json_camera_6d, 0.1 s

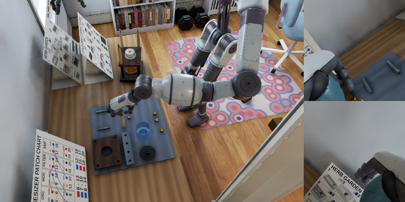R -437 -501 1251, 0 60 80, -91 33 -24, 119, tips 21 -14 152, 30 130 154, 6 130 155. L -160 69 1214, -3 60 80, 99 -11 12, 15, tips 24 -34 133, 26 -82 135, 9 -55 92. Base. Camera 1162, -1 -60 -80
{"right": {"position": [-0.437, -0.501, 1.251], "rotation": [0.407, 0.733, -0.545, -0.913, 0.329, -0.239], "gripper": 0.119, "thumb": [0.021, -0.014, 0.152], "index": [0.030, 0.130, 0.154], "middle": [0.006, 0.130, 0.155]}, "left": {"position": [-0.160, 0.069, 1.214], "rotation": [-0.160, -0.789, 0.594, 0.987, -0.111, 0.119], "gripper": 0.015, "thumb": [0.024, -0.034, 0.133], "index": [0.026, -0.082, 0.135], "middle": [0.009, -0.055, 0.092]}, "base": [0.000, 0.000, 0.000]}

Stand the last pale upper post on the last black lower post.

{"right": {"position": [-0.437, -0.501, 1.251], "rotation": [0.407, 0.733, -0.545, -0.913, 0.329, -0.240], "gripper": 0.119, "thumb": [0.021, -0.014, 0.152], "index": [0.030, 0.130, 0.154], "middle": [0.006, 0.130, 0.155]}, "left": {"position": [-0.161, 0.083, 1.230], "rotation": [-0.160, -0.788, 0.595, 0.987, -0.109, 0.121], "gripper": 0.015, "thumb": [0.024, -0.034, 0.133], "index": [0.026, -0.083, 0.135], "middle": [0.009, -0.055, 0.093]}, "base": [0.000, 0.000, 0.000]}
